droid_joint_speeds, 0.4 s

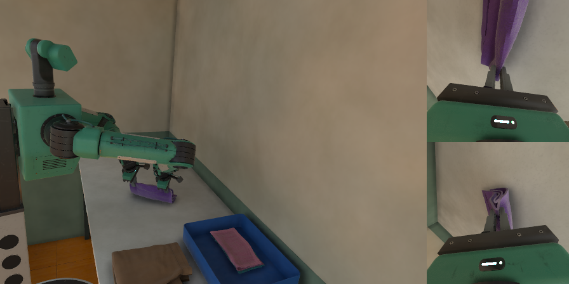R joints 85 30 -119 101 -129 38 142, 600 -61 89, 36 33 -87, -65 -58 -49, 9. L joints 68 22 -102 112 45 -98 46, 476 80 90, 32 28 -91, -69 -59 -42, 11. Torso joints 743. Base. Camera -173 -1333 889, 61 73 -32, 79 -61 11

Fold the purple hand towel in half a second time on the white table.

[-0.33, 0.19, 0.43, 0.09, -0.68, -0.05, 0.19, 0.95, 0.12, 0.05, 0.01, 0.05, -0.01, -0.11, -0.04, 0.94, -0.001, 0.000, 0.000, 0.000]
